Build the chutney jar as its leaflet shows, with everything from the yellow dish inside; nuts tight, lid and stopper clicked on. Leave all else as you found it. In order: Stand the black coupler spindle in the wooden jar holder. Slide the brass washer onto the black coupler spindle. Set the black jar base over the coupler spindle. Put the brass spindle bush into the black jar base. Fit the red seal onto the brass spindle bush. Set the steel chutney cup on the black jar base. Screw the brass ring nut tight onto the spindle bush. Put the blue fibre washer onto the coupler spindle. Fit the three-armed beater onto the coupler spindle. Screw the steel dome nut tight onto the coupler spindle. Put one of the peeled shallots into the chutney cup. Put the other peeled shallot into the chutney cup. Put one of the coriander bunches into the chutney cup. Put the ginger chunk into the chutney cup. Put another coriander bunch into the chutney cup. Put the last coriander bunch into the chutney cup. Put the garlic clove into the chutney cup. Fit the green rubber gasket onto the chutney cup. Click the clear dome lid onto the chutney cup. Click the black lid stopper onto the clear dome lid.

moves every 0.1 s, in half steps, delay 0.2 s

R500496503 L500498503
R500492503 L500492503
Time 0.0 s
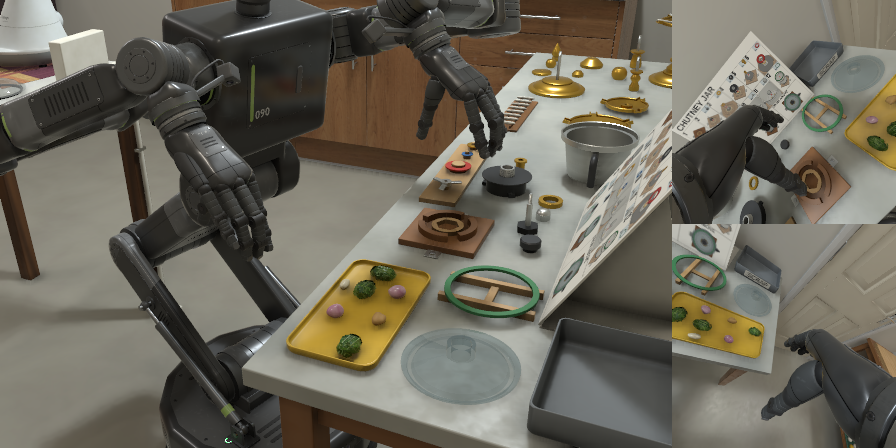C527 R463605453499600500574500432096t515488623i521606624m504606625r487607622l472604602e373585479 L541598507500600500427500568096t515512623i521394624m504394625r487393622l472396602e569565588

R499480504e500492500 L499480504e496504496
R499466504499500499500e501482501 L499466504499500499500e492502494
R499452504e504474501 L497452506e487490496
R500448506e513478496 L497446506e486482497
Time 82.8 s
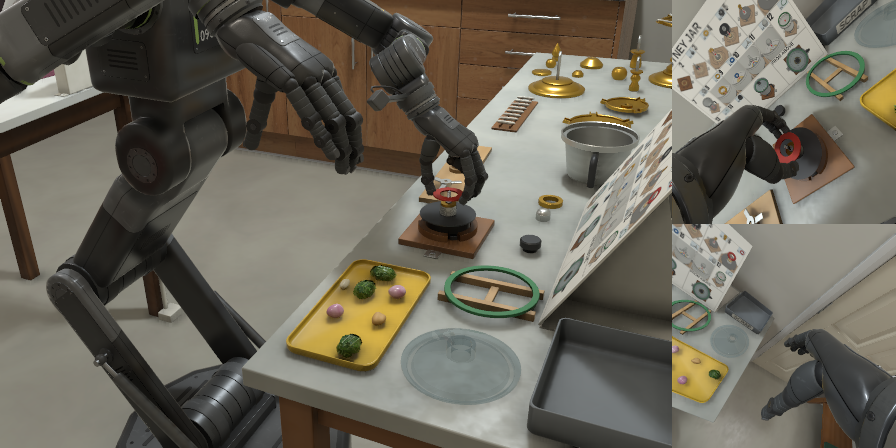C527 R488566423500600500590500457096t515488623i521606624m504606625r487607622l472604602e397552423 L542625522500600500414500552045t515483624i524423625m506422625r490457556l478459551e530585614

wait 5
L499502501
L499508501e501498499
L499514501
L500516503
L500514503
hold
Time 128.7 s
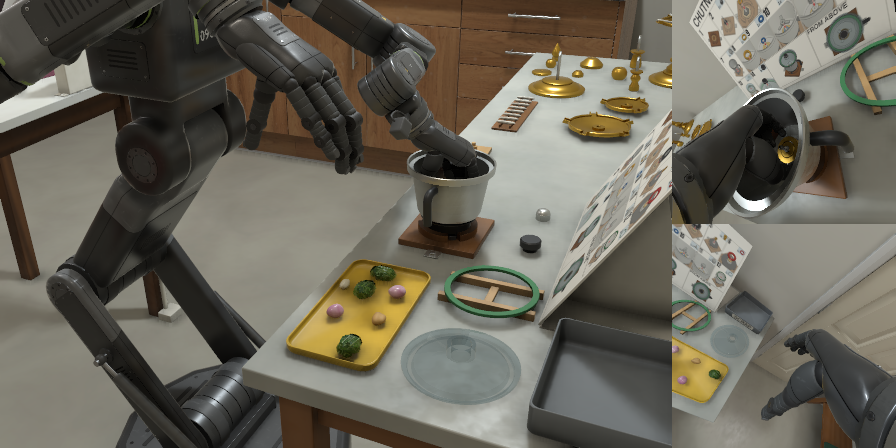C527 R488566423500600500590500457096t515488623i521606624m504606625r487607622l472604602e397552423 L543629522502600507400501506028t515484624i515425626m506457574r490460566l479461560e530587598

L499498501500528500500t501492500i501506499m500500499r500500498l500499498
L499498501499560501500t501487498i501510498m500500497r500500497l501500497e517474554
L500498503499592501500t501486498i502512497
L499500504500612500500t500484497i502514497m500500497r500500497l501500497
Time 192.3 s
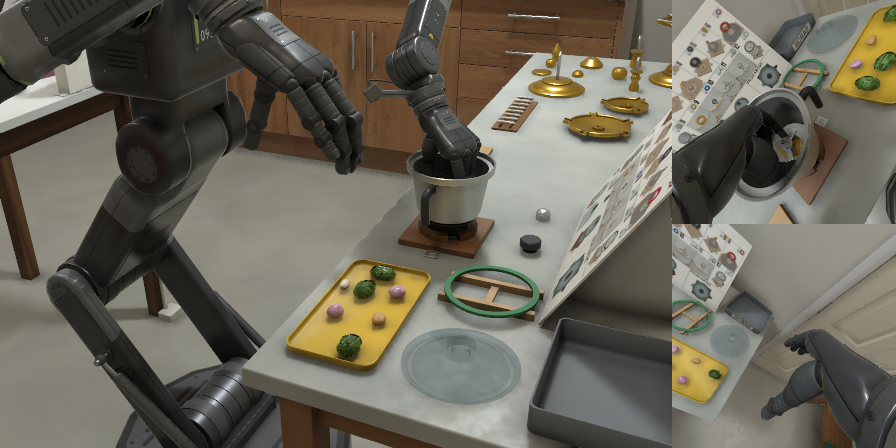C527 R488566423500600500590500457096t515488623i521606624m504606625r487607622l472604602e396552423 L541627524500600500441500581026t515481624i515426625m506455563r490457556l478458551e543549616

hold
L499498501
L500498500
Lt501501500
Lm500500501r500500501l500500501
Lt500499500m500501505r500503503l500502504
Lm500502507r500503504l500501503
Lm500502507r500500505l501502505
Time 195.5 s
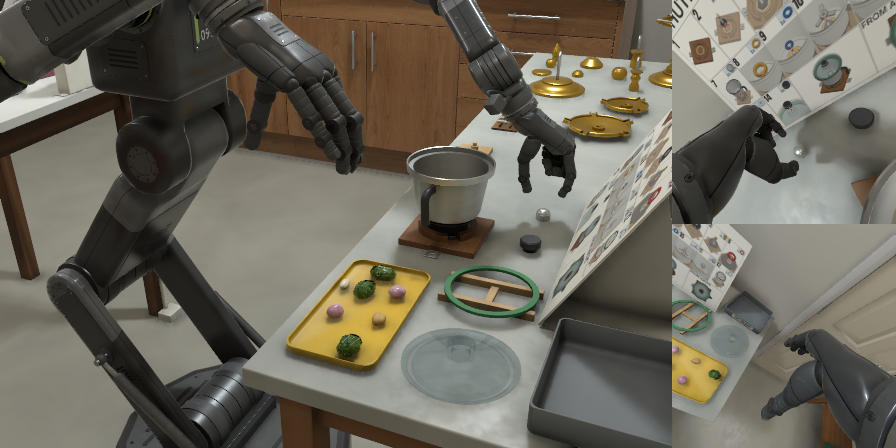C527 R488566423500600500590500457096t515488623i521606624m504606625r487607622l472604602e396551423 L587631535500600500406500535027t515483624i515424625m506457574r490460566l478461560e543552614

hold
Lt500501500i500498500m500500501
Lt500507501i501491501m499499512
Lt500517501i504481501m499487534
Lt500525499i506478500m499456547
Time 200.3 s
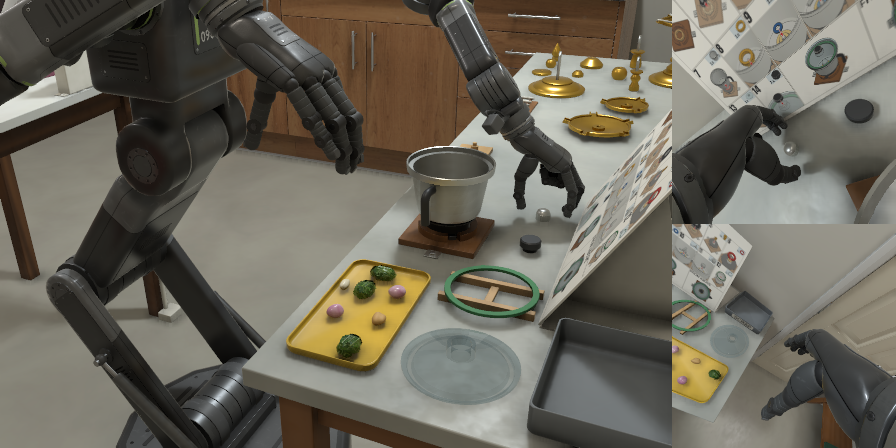C527 R488566423500600500590500457096t515488623i521606624m504606625r487607622l472604602e397552423 L586640535500600500406500535053t515485625i523415625m506418626r490460566l478461560e542557612

Lt500498500i500505500m500503500
Lt500498500i500501500
Lt500493499i500504500m500505499r500499498l501499498
Lt500499500i500501500m500501500r500499500l501500500
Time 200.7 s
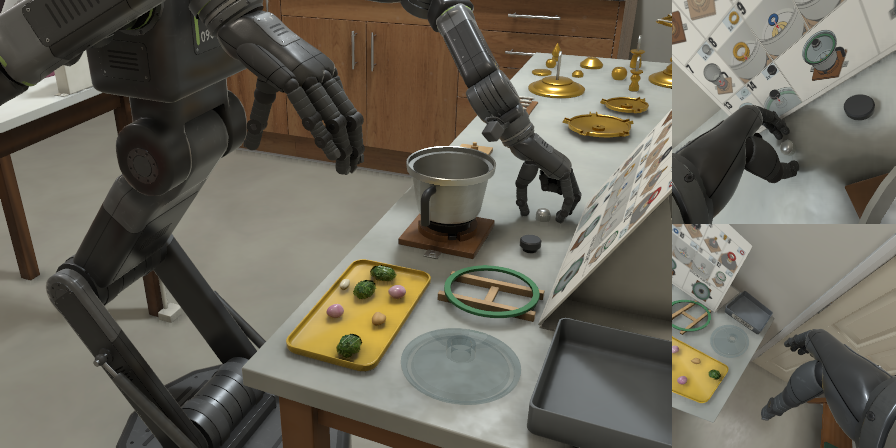C527 R488566423500600500590500457096t515488623i521606624m504606625r487607622l472604602e397552423 L587642535500600500406500535042t515482625i523424625m506425625r490460566l478461560e542557611

Lm500499500r500500501
Lt500497500i500505500m500504500
Lt500491500i500510500m500511500
Lt500488500i500512500m500512500
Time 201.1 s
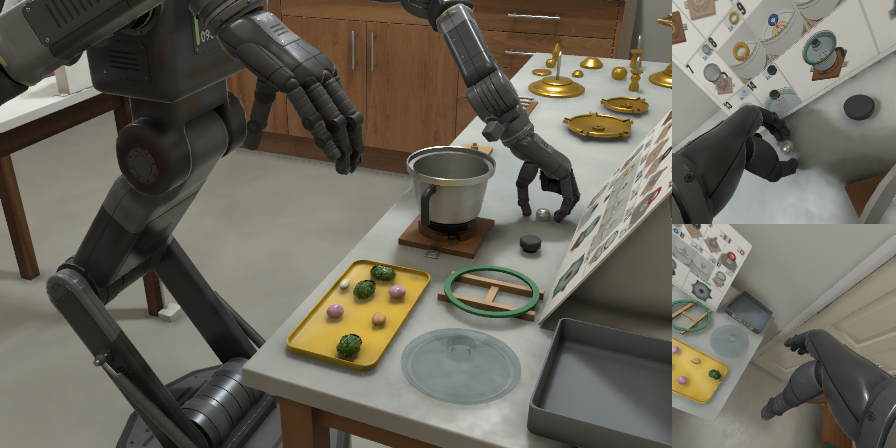C527 R488566423500600500590500457096t515488623i521606624m504606625r487607622l472604602e397552423 L587642535500600500406500535037t515479624i523426625m506427625r490460566l479461560e542557611

Lt500498500i500501500m500501500
Lt500494499i500504499m500502499r500500499l500500499
Lt501490497i500504498m500504498r500500497l500500497
Lt501488497i500507498m500506498
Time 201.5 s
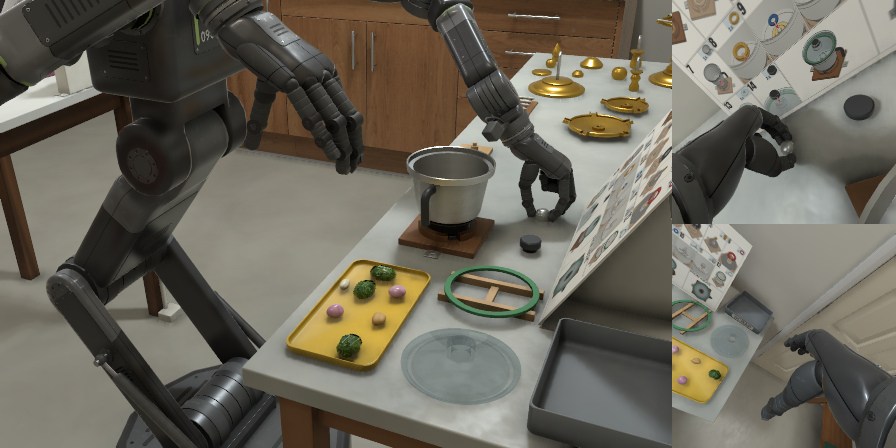C527 R488566423500600500590500457096t515488623i521606624m504606625r487607622l472604602e397552423 L587642535500600500406500535022t515471624i523434625m506435625r490460566l479461560e542557611

Lt500492498i499504499r500500497
Lm500504499r500500497l501499497
Lt500493498
Lr500500497
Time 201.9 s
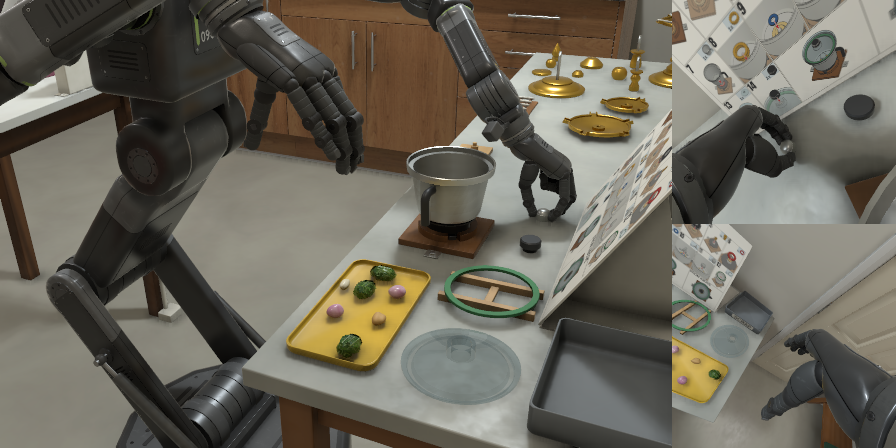C527 R488566423500600500590500457096t515488623i521606624m504606625r487607622l472604602e397552423 L587642535500600500406500535018t515469624i523436625m506436625r490460562l479461556e542557611

Li500504499r500500497l500500498
L499486501
L499468501500498500500r499499497l500500498
L500444503500486500500
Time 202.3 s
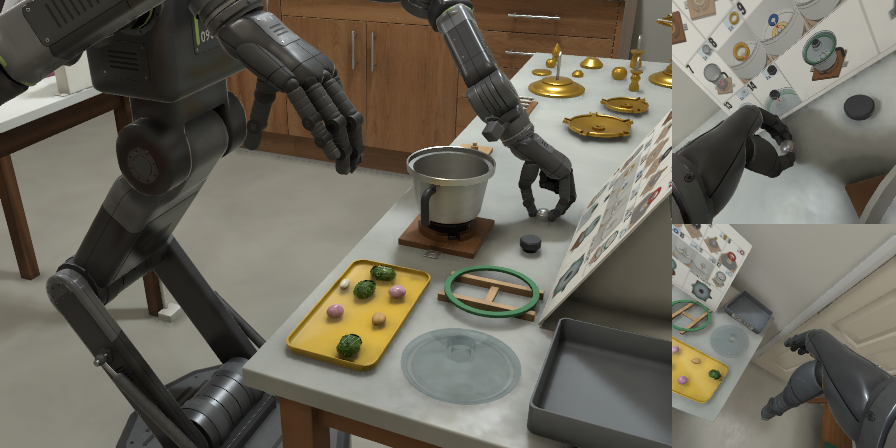C527 R488566423500600500590500457096t515488623i521606624m504606625r487607622l472604602e397552423 L586641535500600500406500535018t515469624i524436625m506436625r491460559l479460553e542557612

L500428503500476500500e506462500
L499420501500470500500t501493498r500499499l500499499e506458494
L499424501500472500500t501491498m500505498e504464496
L499442501500478500500t501490497i499505499m500506498r500498499e503474494
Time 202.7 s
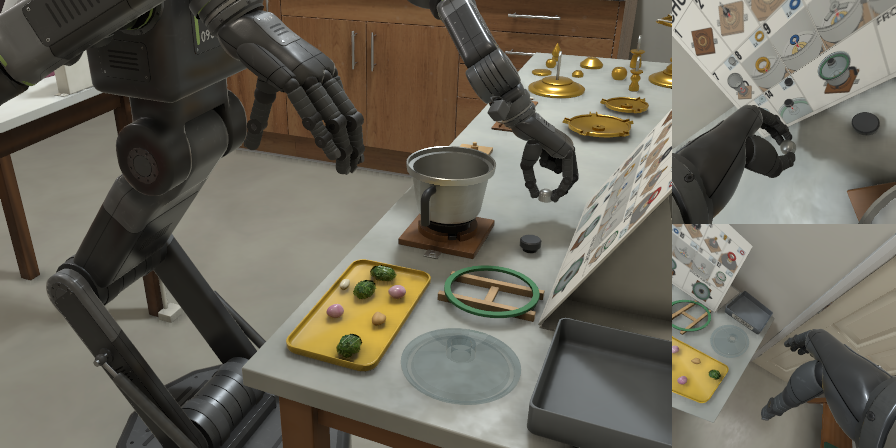C527 R488566423500600499590500457096t515488623i521606624m504606625r487607622l472604602e397552423 L587629535500600500402500522018t515469624i524436625m506436625r490459557l479460552e543551612

L500464503501486501500t501489497l500499499
L500480503500492500500i499506499
Lr500499499
L500498503500500500500
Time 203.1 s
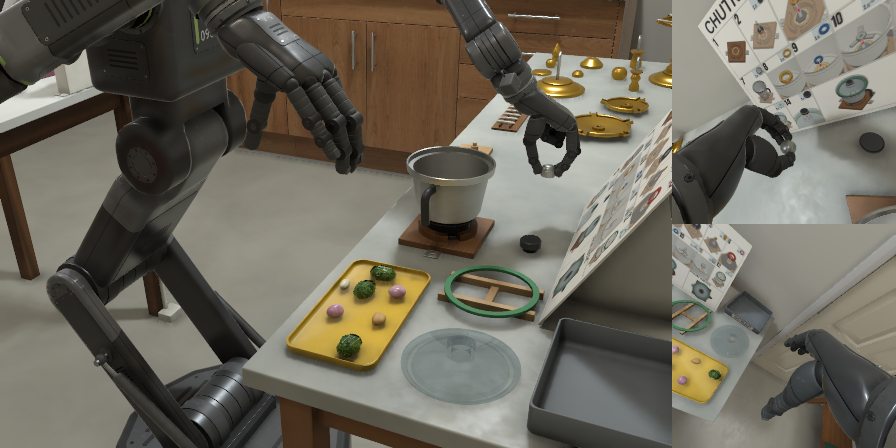C527 R488566423500600500590500457096t515488623i521606624m504606625r487607622l472604602e397552423 L587620535500600500401500511017t515468624i524436625m506436625r490458556l478459551e543547611

L499498501
hold
hold
B500500499
B500496490
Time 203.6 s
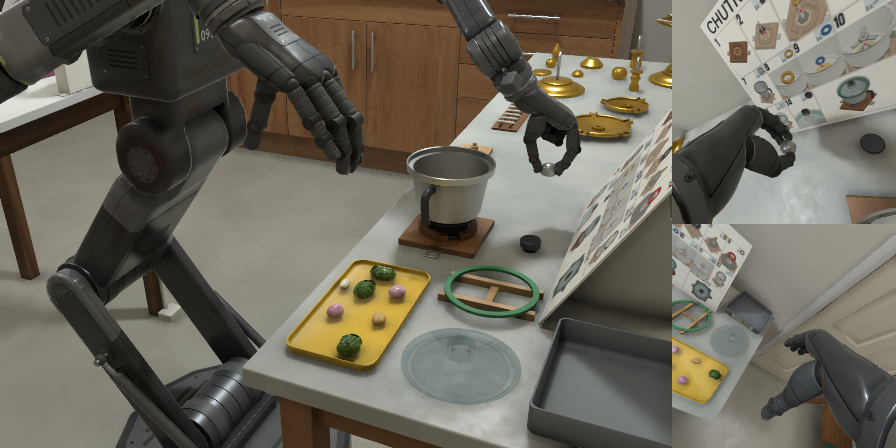C527 R488566423500600500590500457096t515488623i521606624m504606625r487607622l472604602e397552423 L586620535500600500401500510017t515469624i524437625m506436625r490457555l478458551e544547611

B499490473
B498483454
B497479440
Lt501493498i499504498m500505498 B496476435
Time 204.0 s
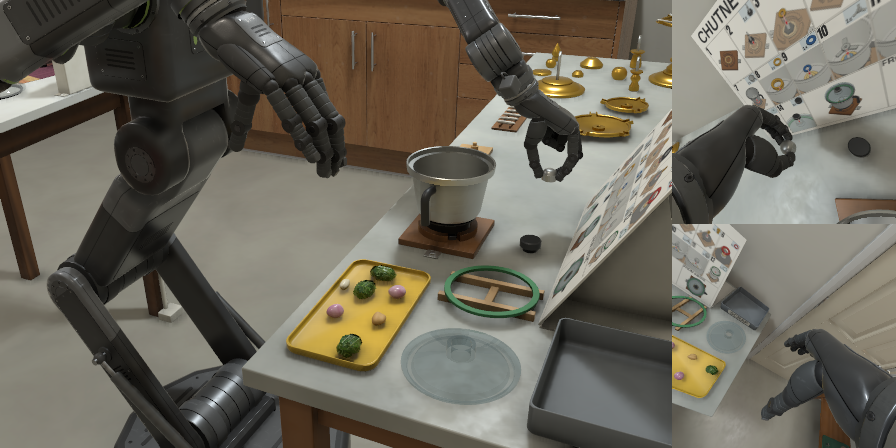C527 R478566417499600499587500451096t515488623i521606624m504606625r487607622l472604602e386552423 L584621523499600500401499517017t515469624i524437625m506436625r490457555l478458551e545547601

B496478439
Li499504499 B497481450
B499489467
hold
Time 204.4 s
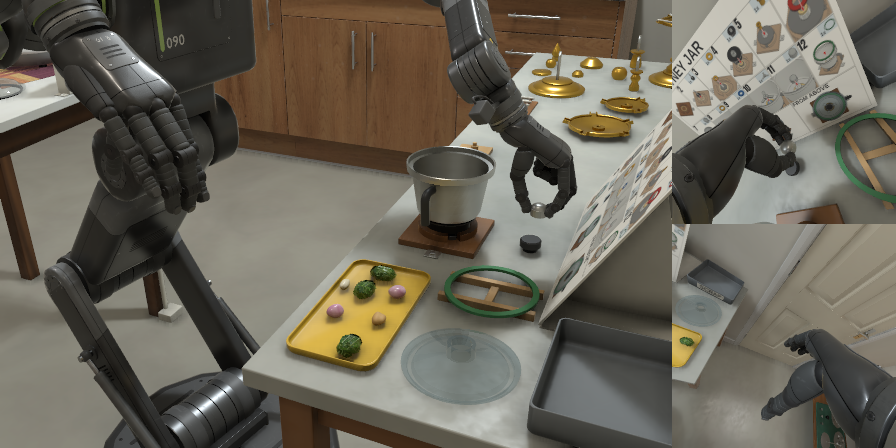C527 R448566403500600500578500437096t515488623i521606624m504606625r487607622l472604602e359552426 L569620489500600500406500533018t516469624i524437625m506437625r490457555l478458551e546547574

hold
hold
hold
hold
